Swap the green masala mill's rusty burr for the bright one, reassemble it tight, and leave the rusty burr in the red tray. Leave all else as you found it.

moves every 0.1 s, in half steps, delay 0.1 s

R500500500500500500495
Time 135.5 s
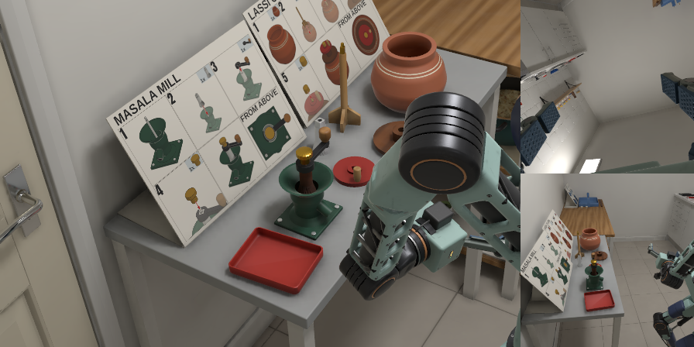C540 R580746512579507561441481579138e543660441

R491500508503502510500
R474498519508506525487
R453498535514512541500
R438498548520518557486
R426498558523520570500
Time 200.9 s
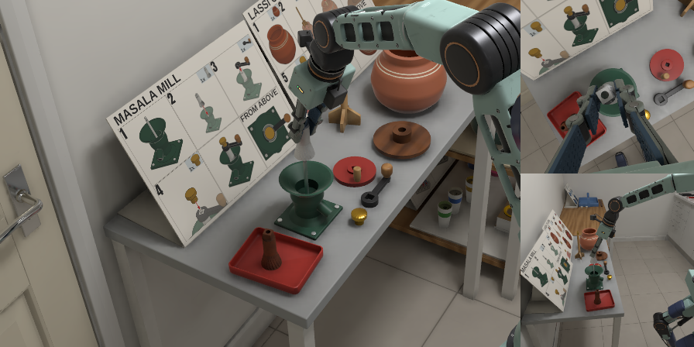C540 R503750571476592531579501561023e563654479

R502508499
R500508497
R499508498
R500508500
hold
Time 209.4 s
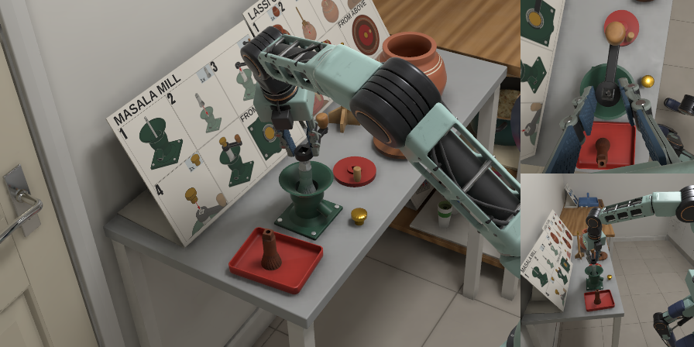C540 R502760571516594531597490480035e534671477

R497502497
R495506497501500502500
R496508498
R499508498
R502510499
R500510500
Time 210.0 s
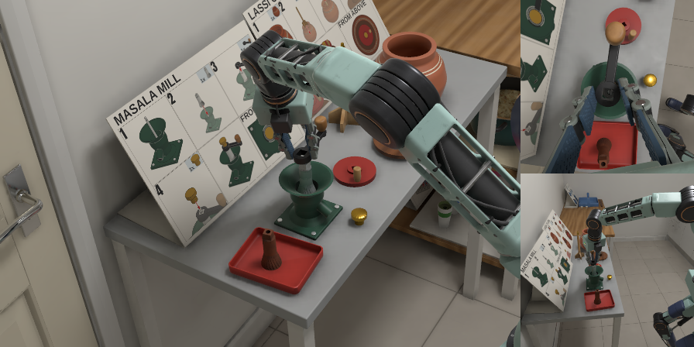C540 R501761571515594531597491480035e534671477

R500508500
R500504500
R503502500
R504502502
R506502500
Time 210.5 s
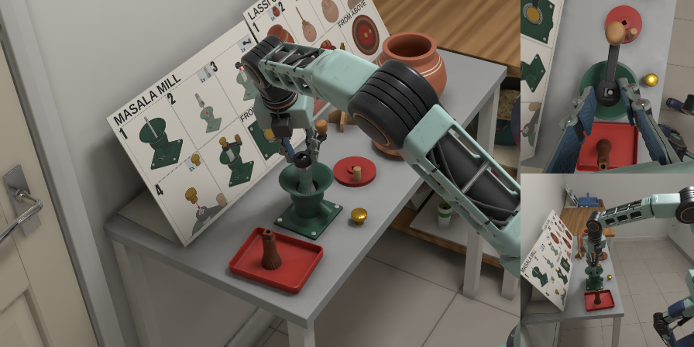C540 R501763571515594531598491480035e534671477

R507502502
R504502502500500503500
R503504500498500507500
R503506500498500513500
R502508499497500515500
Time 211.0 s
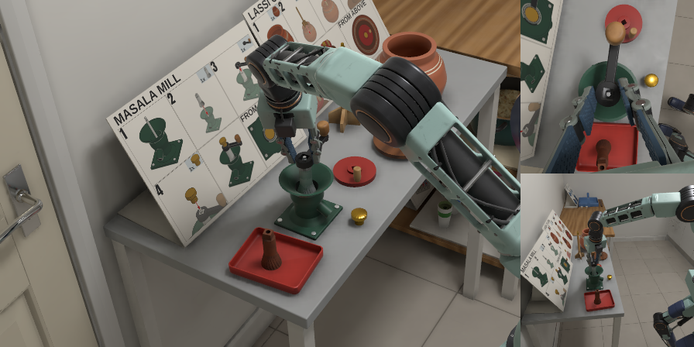C540 R502764571513594530598493480035e535670477

R499506498
R499506498500500503500
R499508498
R500508500
hold
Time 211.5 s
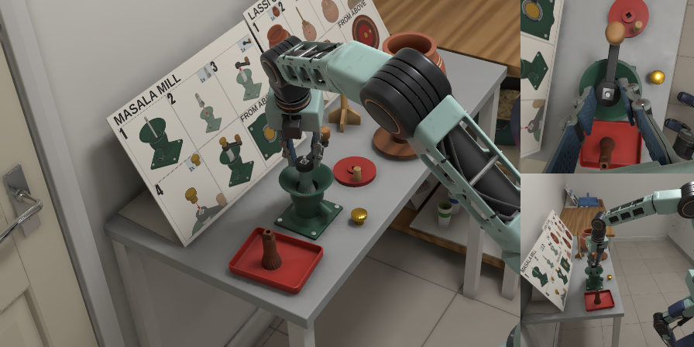C540 R503766571506596529598500480035e538668478

R499502498
hold
hold
R499502498500500500517
hold
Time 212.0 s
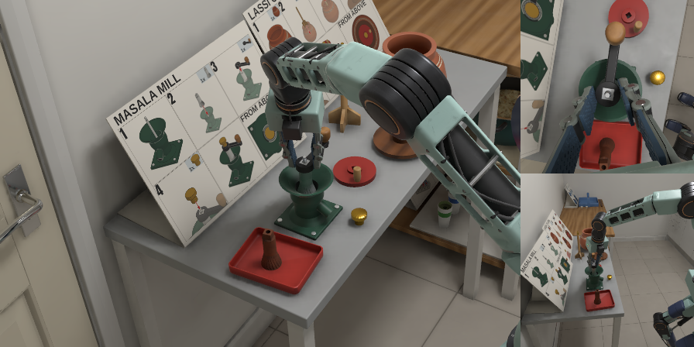C540 R503767571506595529598500480035e538668478

hold
R501500502
hold
hold
R500488500
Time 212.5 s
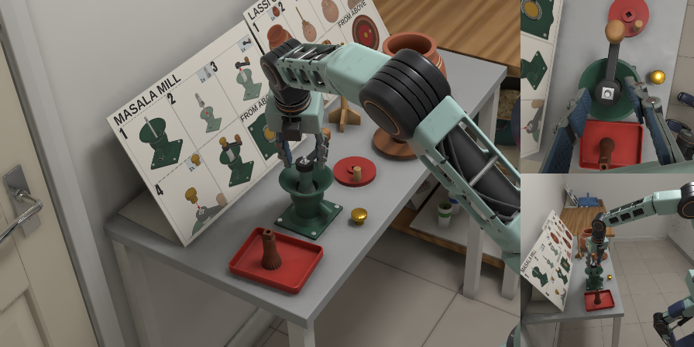C540 R502767571506595529598500480052e537668478

R500468500
R506448500497490500500
R516438497496474498500
R529450494492456494500
R539480490488438492500
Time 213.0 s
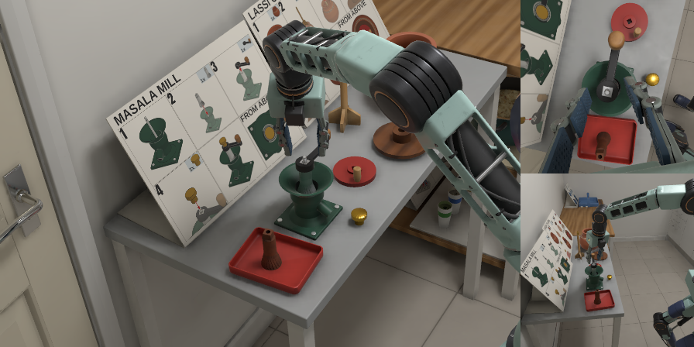C540 R503759571505596529599499485052e542664478

R545508491485428492503
R545518491485424492500
R543518489485424492500
R543520489484424490500
R546526490485424489500
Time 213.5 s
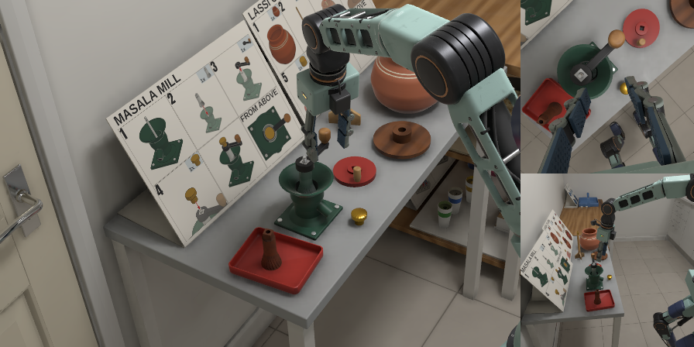C540 R515758568497599516585494552055e556658483

R546538490487424490500
R542556491488432492500
R533578493489444493500
R522592495490458495500
R512594498495478497500
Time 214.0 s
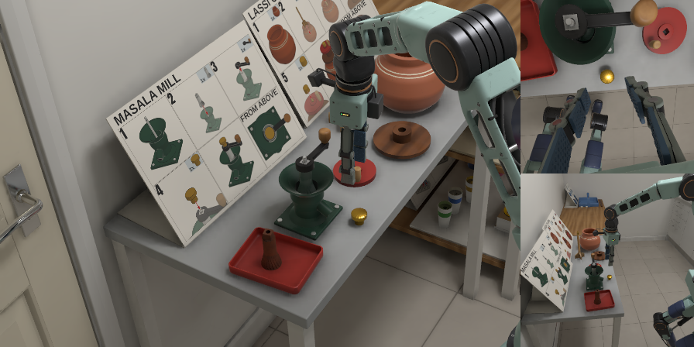C540 R527771566499600502536498593055e560661492

R504578499
R502554499e482520513
R500530500
R498512501
hold
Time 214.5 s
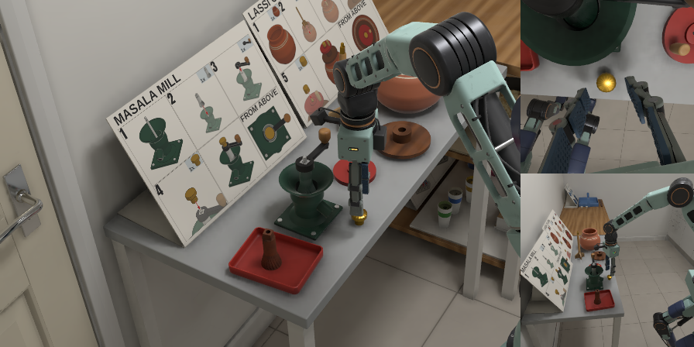C540 R528789565500600500527500596055e556667499

hold
R499522498
R497544497
R499550498500498500500
R500538500
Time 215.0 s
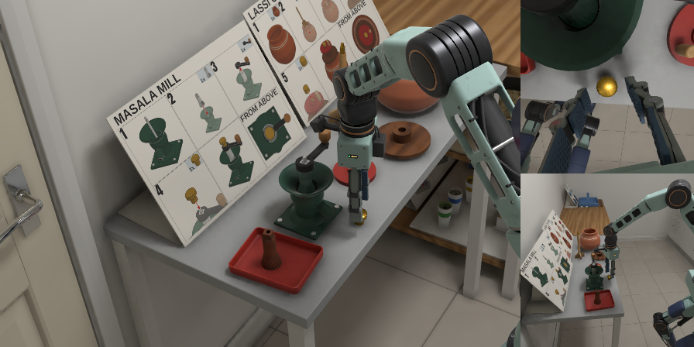C540 R528794565500600500527500596055e555669500

R500520500
R500506500
hold
R502500499500500500466
hold
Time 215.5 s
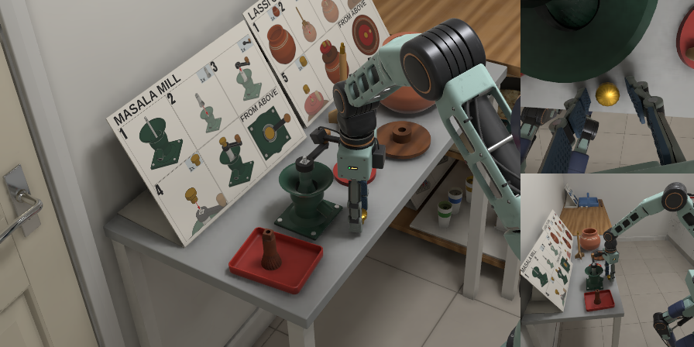C540 R528799565500600500526500597055e554672502

hold
hold
hold
hold
hold
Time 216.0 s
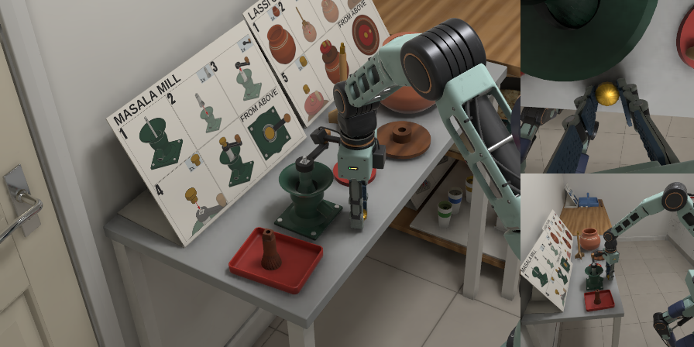C540 R528799565500600500526500597030e554672502

hold
R500476500
R500450500
R500420500
R500402500
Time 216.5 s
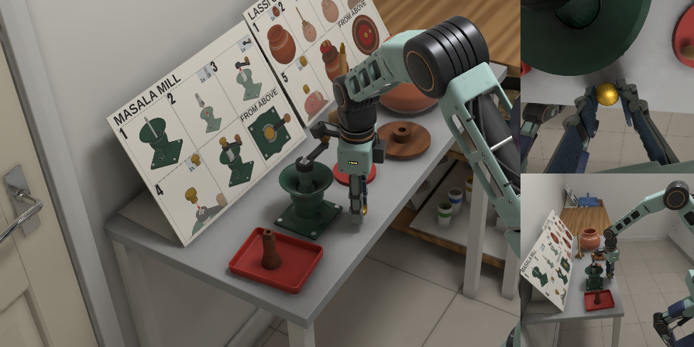C540 R528794565500600500526500597030e555669500

R498390501500496500500
R494392502500488500500
R483402504499466498500
R470416507499444498500
R459442511500428500500
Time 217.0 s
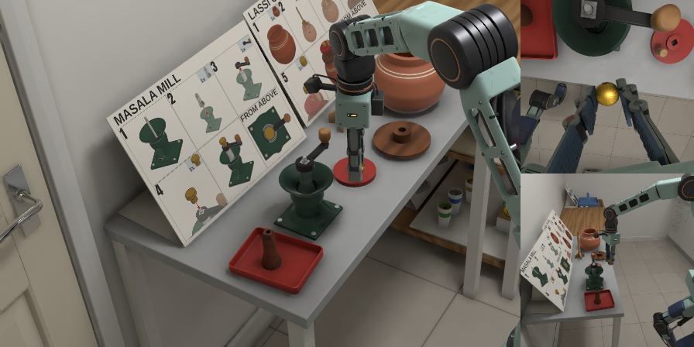C540 R526766565500600500514500599030e562661492

R458466512500422500500
R456482514500420500500
R454488513500418500500
R455490512500418500500
R455490512500416503500
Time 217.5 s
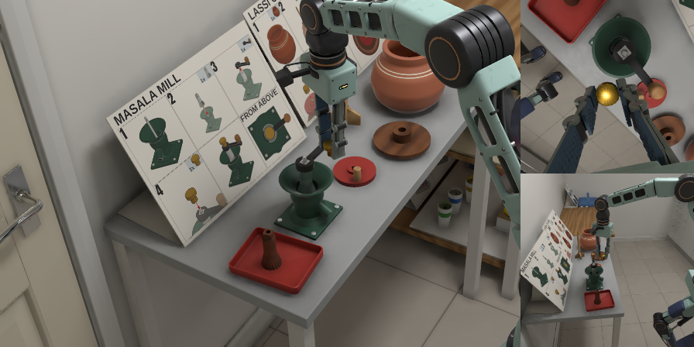C540 R515757568500600500444500583030e561664497

R455492512500418503500e485522523
R459494511500424500500
R468508506500446500500
R483522504501470502500
R494518502501488502500
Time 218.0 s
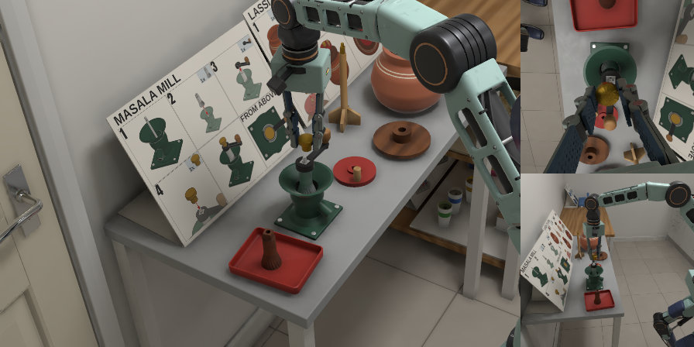C540 R504755571500600499405500531030e557670503

hold
hold
hold
R500504500
R500508497
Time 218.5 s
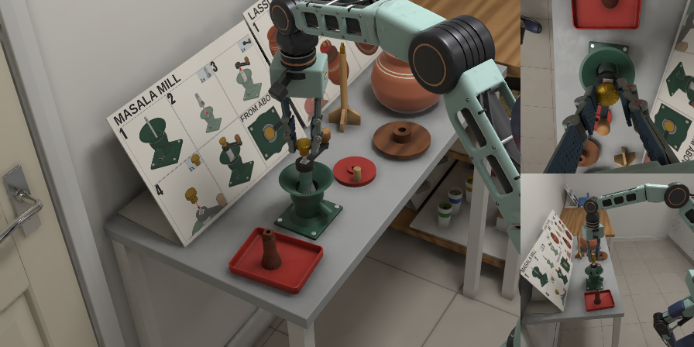C540 R503758571499600499403499523030e557670503

R500510497
R500508500
R498508501
R500508500
R500508500
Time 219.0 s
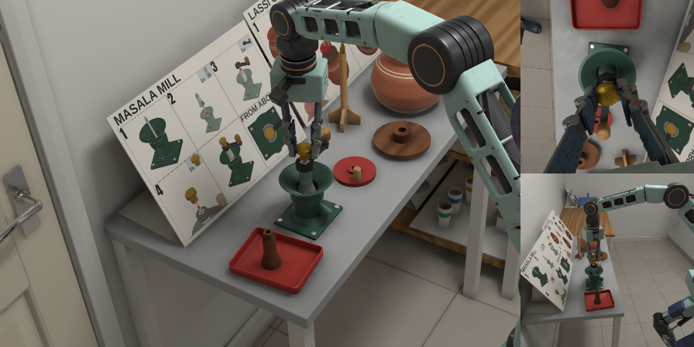C540 R503761571499600499403500523030e557671504

R500508500
hold
hold
R500502500500546500500
R500502500500592500500
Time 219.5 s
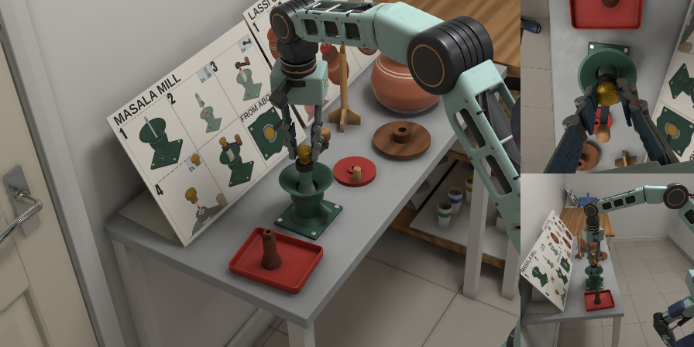C540 R503762571499600499404500526030e557671504

R500502500500610500500
R499502498500608500500
R499502498500610500500
R499502498498608501500
R499502498498612501500
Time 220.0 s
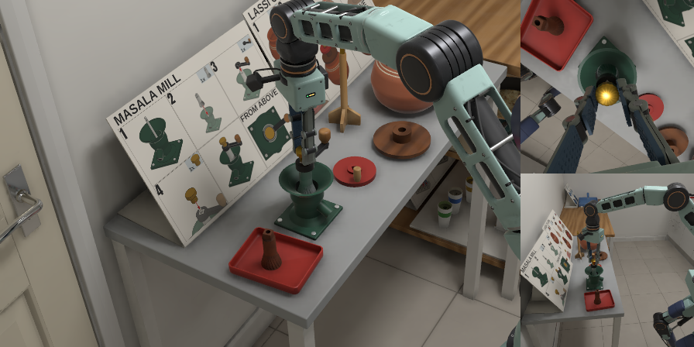C540 R503762571499600500471500596030e552671501

R499502498500610500500e476504484
R499502498499608498500
R499502498497610500500
R499502498498612501500
R499502498498608501500
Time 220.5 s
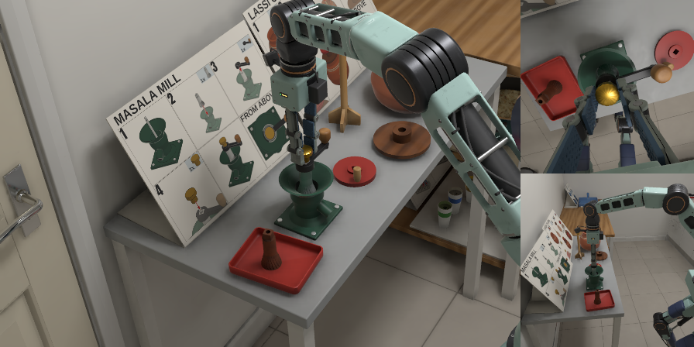C540 R503762571500600500568500573030e547672497

R499502498498610501500
R499502498498610501500
R499502498498610501500
R499504498498612501500e474512491
R500504500498610501500
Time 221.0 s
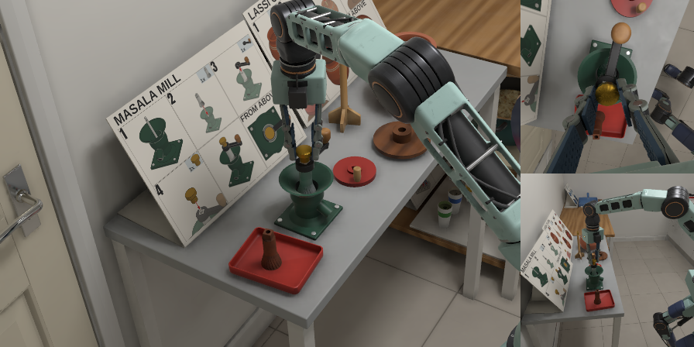C540 R503762572500600500600500490030e542674494

R500504500500610500500
R500504500499612498500
R500504500499608498500
R500504500499610498500
R500504500499604498500
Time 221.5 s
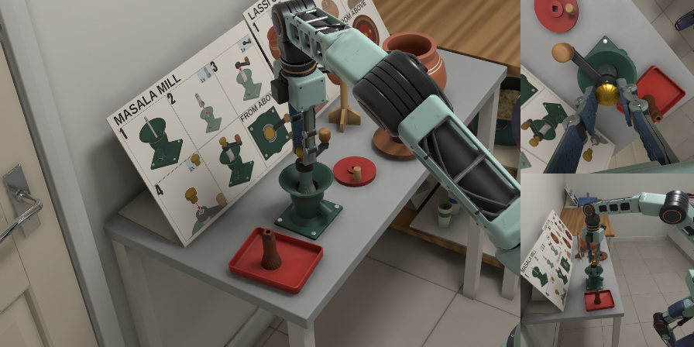C540 R503762572500600500543500410030e536677492

R500504500499564498500
R500504500499524498500
hold
hold
R500500500500500500500
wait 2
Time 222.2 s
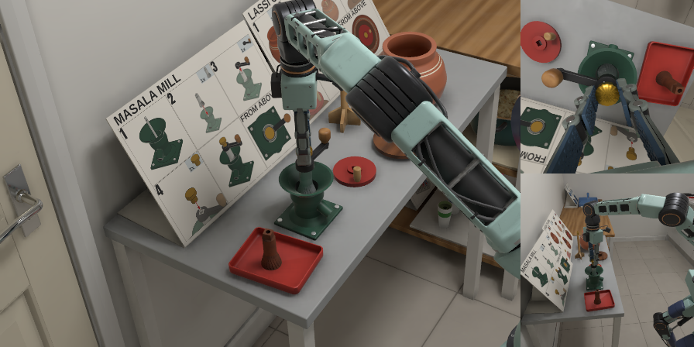C540 R503762572500600500494500400030e534678490

hold
R500500500500500500511
hold
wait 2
R500500500500496500500
R500502500498462501500
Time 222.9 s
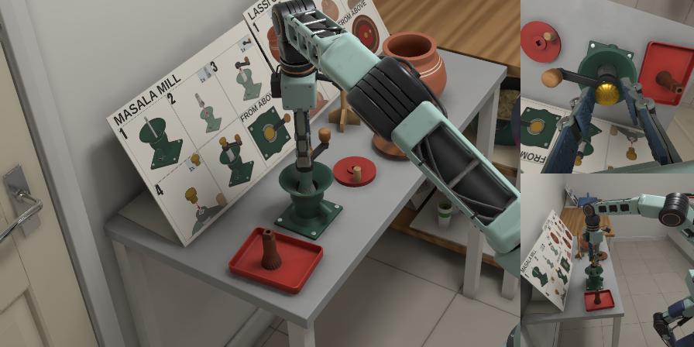C540 R502762572500600500493500400041e534678490

R500502500498418501500
R501502502500394500500
R500500500500390500500
R500498500501388502500
R500498500501390502500
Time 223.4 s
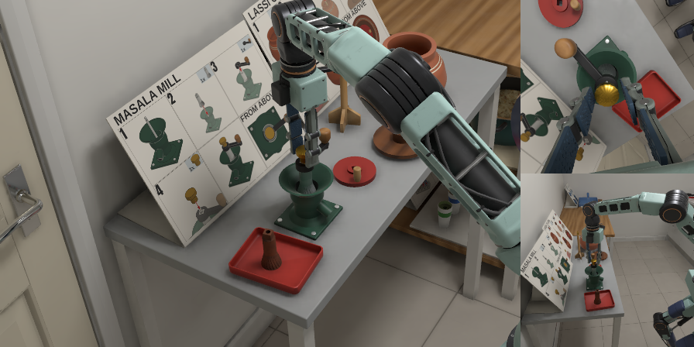C540 R503762571500600499560499420041e538676493

R500498500501392502500
R498500501500392500500
R500500500500392500500e512496508
R500500500500390500500
R500500500500390500500
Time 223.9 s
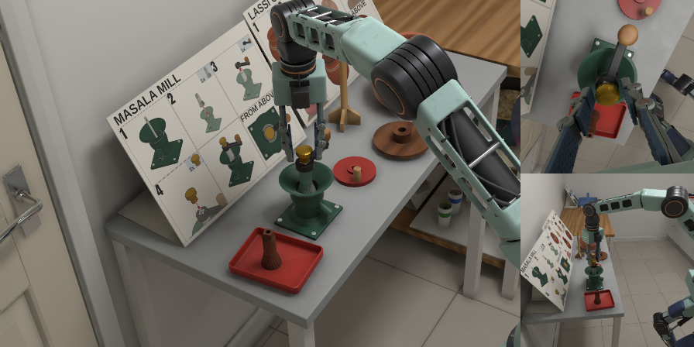C540 R503762572500600499599500511041e543674495

R501498502501390502500
R500498500501390502500
R499498498500392500500
R500500500500392500500
R501500502500392500500
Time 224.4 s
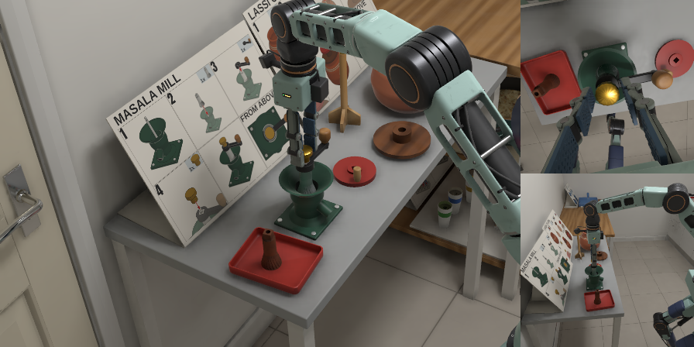C540 R503762571499600500550501586041e549672499

R502500499500390500500
R499500498500388500500
R500500500501390502500
R500500500501390502500
R500500500500392500500
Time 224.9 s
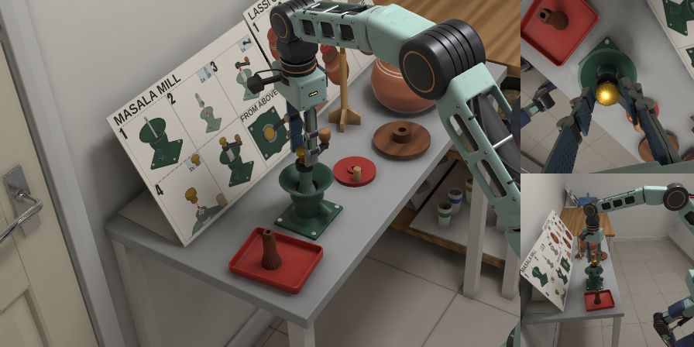C540 R503762571499600499443500582041e554671502

R500500500502394499500
R501500502500426500500e507500505
R500498500500470500500
hold
R499500498500500500480
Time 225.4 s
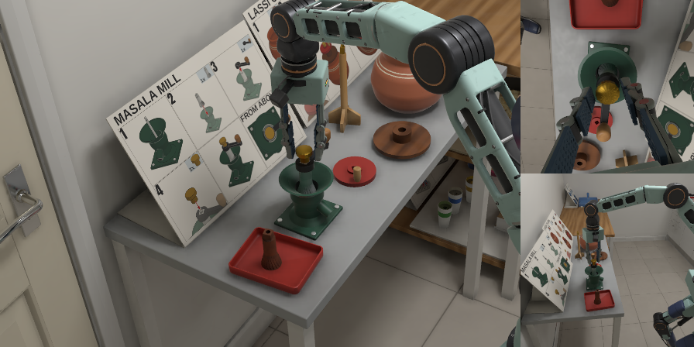C540 R503762571499600499403500523041e557671504

R500500500
hold
hold
hold
hold
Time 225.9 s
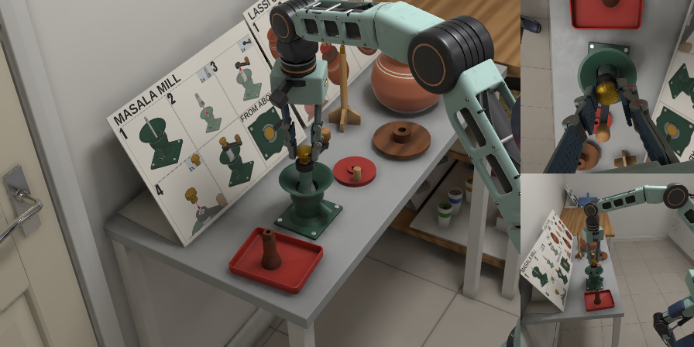C540 R503762571499600499403500522030e557671504

R500500500500504500500
R500502500500538500500
R500502500500580500500
R500502500500604500500
R500502500500610500500
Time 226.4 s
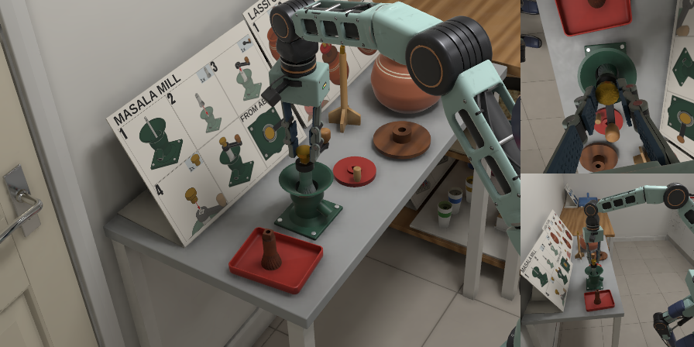C540 R503762571499600499413500550030e556671503

R500502500500612500500
R500502500500608500500
R500502500500610500500
R500500500498610501500
R500500500498610501500
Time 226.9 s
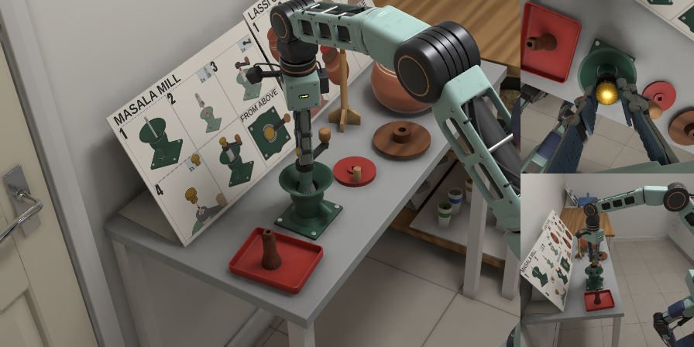C540 R503762571500600500488500599030e551671500

R500500500500610500500
R500500500499612498500e476508487
R500500500497610500500
R500500500498610501500
R500500500500610500500
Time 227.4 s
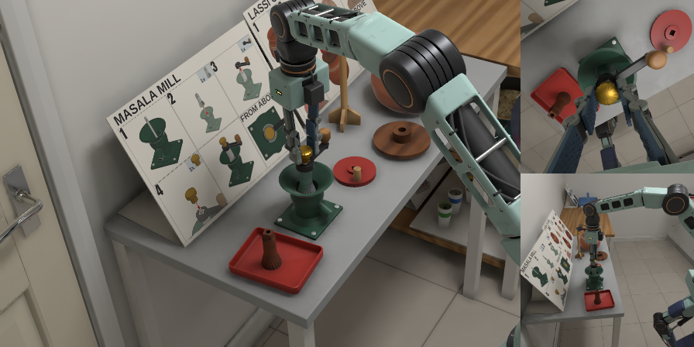C540 R503762571500600500579500561030e545672497

R500502500500610500500
R500502500500610500500
R500502500500608500500
R500502500500610500500e476514487
R500502500499610498500
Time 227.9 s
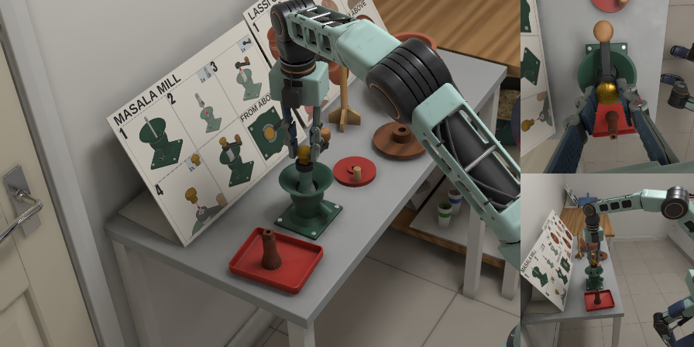C540 R503762571500600500593500464030e541674494

R500502500499610498500
R500502500499610498500
R500502500499606498500
R500500500499574498500
R500500500499528498500
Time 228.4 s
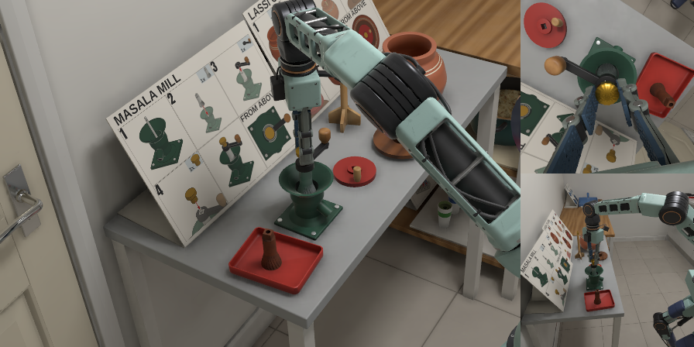C540 R502761572500600500507500400030e535678491

hold
hold
R500500500498500501511
hold
hold
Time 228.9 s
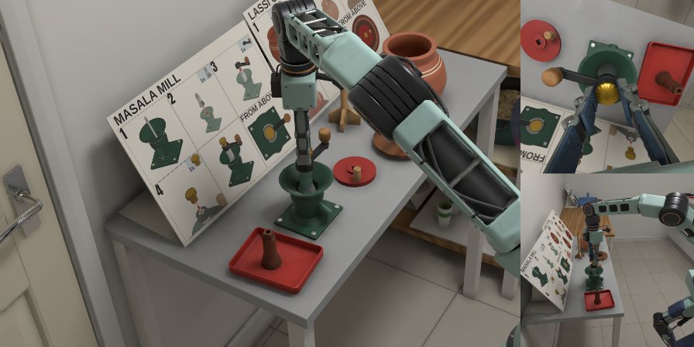C540 R502761572499600500495500400035e534678491

hold
R500502500500484500500
R500500500500442500500
R500500500500406500500
R501500502500392500500
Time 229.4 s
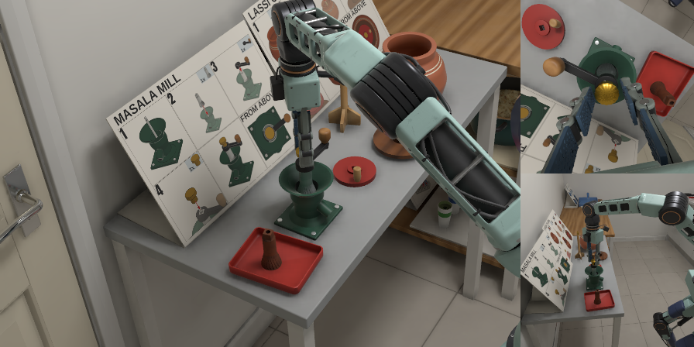C540 R502762572500600499523499403041e536678491

R500500500501390502500e515488505
R500500500501390502500
R502500499500390500500
R501498502500392500500
R500500500501392502500
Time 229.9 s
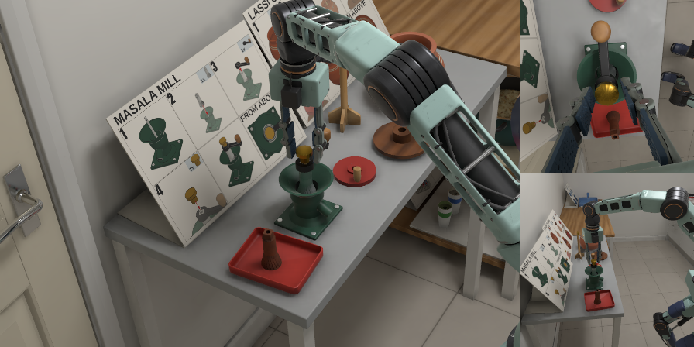C540 R503762571500600499595500470041e540675494

R499500498501388502500
R500498500500390500500
R500500500500388500500
R500500500500388500500
R500500500500390500500
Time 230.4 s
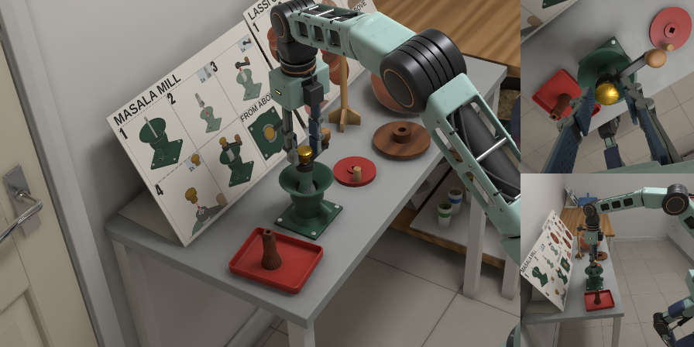C540 R503762571500600500581501558041e546672497

R500500500500390500500e513498510
R500500500500390500500
R500500500501390502500
R501500502501392502500
R500500500500390500500
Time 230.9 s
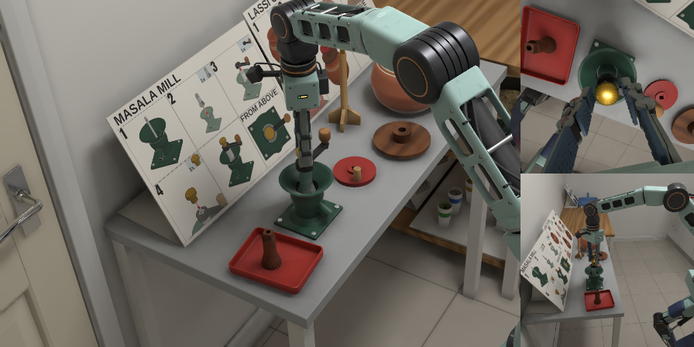C540 R503762571499600500481500598041e551671500

R500500500500390500500
R500502500500390500500
R500500500502390499500
R500500500502406499500
R500500500500450500500
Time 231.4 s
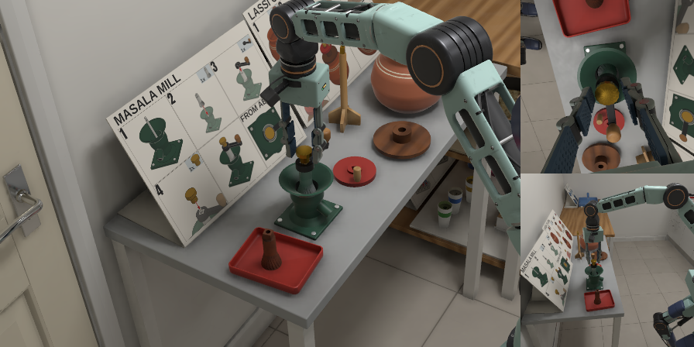C540 R503762571500600500406500535041e556671504

hold
hold
R500500500500500500480
hold
hold
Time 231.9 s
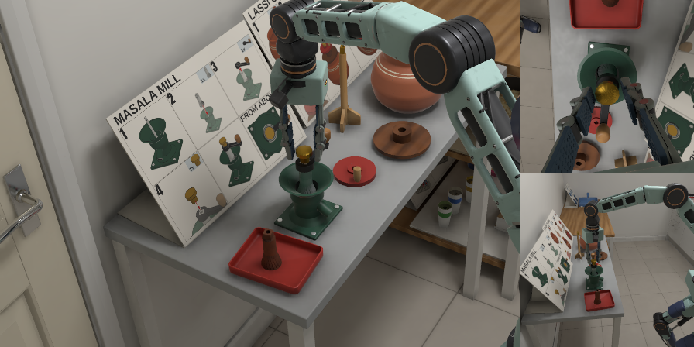C540 R503762571500600499403500522037e557671505

hold
hold
hold
R500500500500518500500
R500500500500560500500
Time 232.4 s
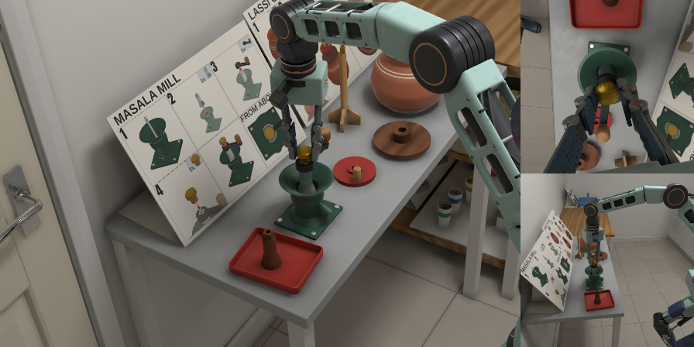C540 R503762571500600499403500524030e557671505

R500500500500594500500
R499500498500608500500
R499500498500612500500e477500483
R499500498500610500500
R499500498500610500500
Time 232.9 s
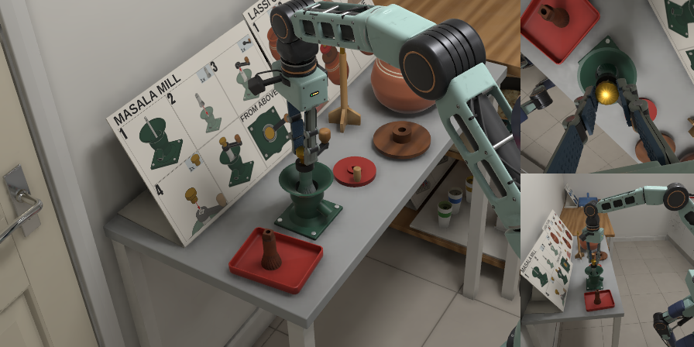C540 R503762571500600499449500586030e553671502

R500500500498608501500
R498500501498610501500
R498500501500612500500
R498500501500610500500
R498500501500612500500e476506487
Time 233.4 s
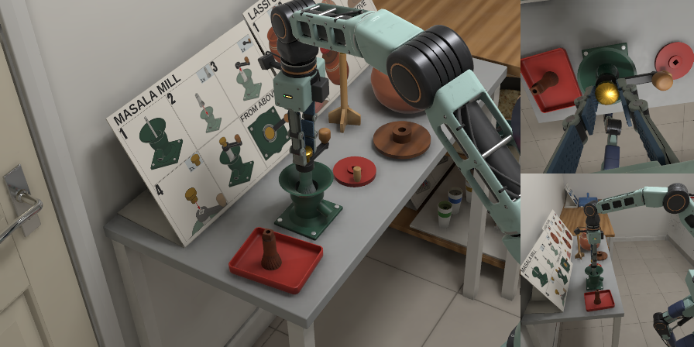C540 R503762571500600500557500582030e549672498

R498500501498608501500
R498500501498610501500
R498500501498608501500
R498500501500612500500
R500500500500610500500
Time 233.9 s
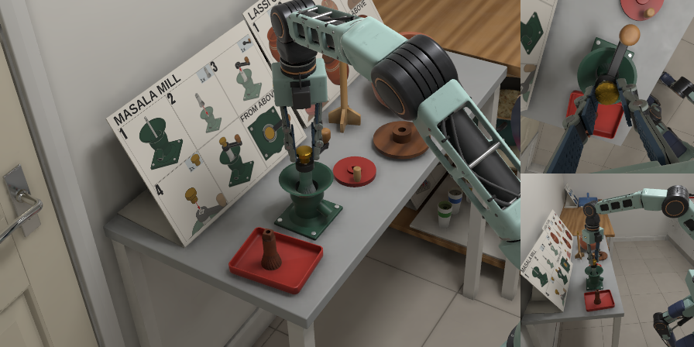C540 R503762571500600500600500494030e543673495

R501500502500608500500
R501500502499610498500e475516490
R501500502499610498500
R501500502499610498500
R500500500499608498500
